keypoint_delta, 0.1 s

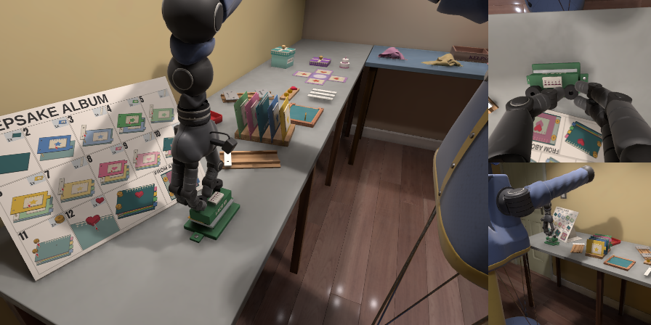R -88 416 524, 0 100 0, -51 0 -86, 16, tips 0 -20 177, 15 19 178, -15 19 178. Base. Camera 509, 1 54 84, 100 -1 0

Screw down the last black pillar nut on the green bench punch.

R501500499500500479501500517t500504499i500497499m500499500 B500500500
